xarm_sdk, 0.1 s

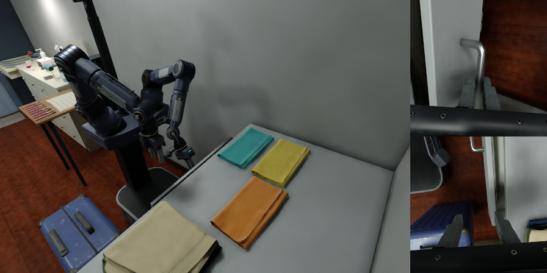R 508 -177 987, 3 0 -100, 100 -4 3, 50. L 514 10 776, 49 -1 -87, -87 0 -49, 12. Base. Camera 1169 -576 1600, -55 60 -58, 77 64 -8
right.set_servo_cartesian([507.5, -177.3, 987.2, 178.1, -0.1, 87.7])
right.set_gripper_position(387)
left.set_servo_cartesian([514.4, 9.6, 775.7, -150.6, -0.3, -90.4])
left.set_gripper_position(91)
base.move(0.0, 0.0, 0.0)

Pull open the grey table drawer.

right.set_servo_cartesian([507.4, -177.3, 987.3, 178.0, -0.1, 87.7])
left.set_servo_cartesian([491.7, 10.1, 775.2, -153.2, 0.2, -90.5])
left.set_gripper_position(54)
base.move(-0.1, 0.0, 0.0)
